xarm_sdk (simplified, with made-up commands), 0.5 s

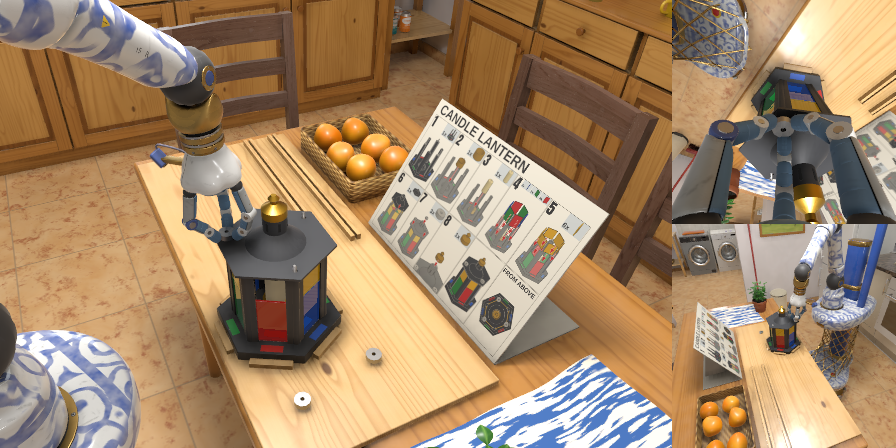R 441 20 205, 7 -9 -99, 96 -25 9, 19, tips 0 -17 145, 14 9 145, -16 9 146. Base. Camera -13 -537 763, 63 48 -61, 62 -78 3
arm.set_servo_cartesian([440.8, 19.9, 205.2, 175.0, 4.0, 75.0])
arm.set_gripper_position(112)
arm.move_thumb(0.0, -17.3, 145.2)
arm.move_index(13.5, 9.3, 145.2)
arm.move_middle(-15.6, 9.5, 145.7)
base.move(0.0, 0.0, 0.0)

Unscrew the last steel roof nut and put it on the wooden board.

arm.set_servo_cartesian([440.9, 20.4, 205.3, 181.3, 6.5, 138.3])
arm.set_gripper_position(19)
arm.move_thumb(0.0, -1.8, 137.2)
arm.move_index(-3.5, -5.0, 133.1)
arm.move_middle(4.8, -2.2, 133.2)
